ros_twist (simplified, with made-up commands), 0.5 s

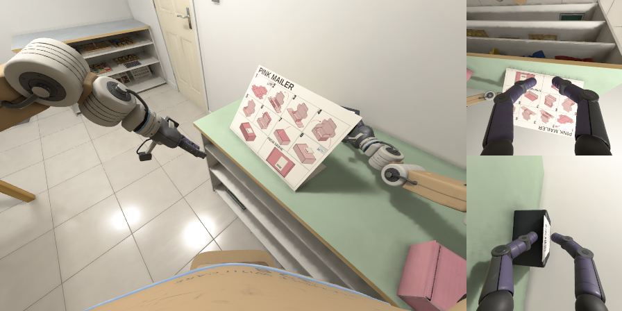R 634 -518 76, 99 1 -15, 15 -8 98, 22, tips 0 -20 146, 0 19 147. L 410 90 170, 20 -53 -82, 78 60 -20, 25, tips 0 21 146, 0 -21 147. Base. Head -2 51. Camera 102 -4 524, 63 -2 -78, -3 -100 0

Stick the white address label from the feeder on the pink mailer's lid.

right_twist: {linear: {x: 0.001, y: -0.001, z: 0.000}, angular: {x: 0.00, y: 0.00, z: 0.00}}
right_gripper: {position: 0.009}
right_thumb: {thumb_x: 0.000, thumb_y: 0.015, thumb_z: 0.000}
right_index: {index_x: 0.000, index_y: -0.014, index_z: 0.000}
left_twist: {linear: {x: -0.001, y: 0.000, z: 0.000}, angular: {x: 0.00, y: 0.00, z: 0.00}}
left_gripper: {position: 0.026}
left_thumb: {thumb_x: 0.000, thumb_y: 0.000, thumb_z: 0.000}
left_index: {index_x: 0.000, index_y: 0.000, index_z: 0.000}
cmd_vel: {linear: {x: 0.000, y: 0.000}, angular: {z: 0.000}}
head: {pan: 0.00, tilt: 0.00}
